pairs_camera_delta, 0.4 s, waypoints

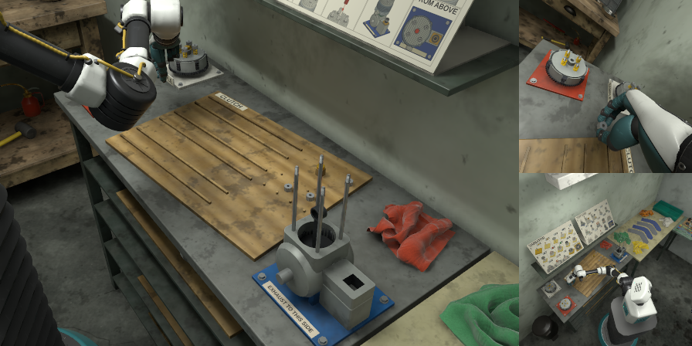R -254 -256 1377, 0 79 61, -30 -58 75, 10, tips 15 33 124, 24 58 125, 6 59 125, -10 43 56, -22 42 51. Base. Camera 759, 0 -79 -61

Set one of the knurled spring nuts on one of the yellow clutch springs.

position x=-60 y=-13 z=+16 rotation rx=-0.1 ry=-21.3 rz=-16.3 grip=-10 thumb thumb_x=+1 thumb_y=+10 thumb_z=-3 index index_x=-1 index_y=-5 index_z=-2 middle middle_x=+0 middle_y=-5 middle_z=-2 ring ring_x=+0 ring_y=+0 ring_z=+0 little little_x=+0 little_y=+0 little_z=+0 | base forward=+0 left=+0 turn_left=+0.0
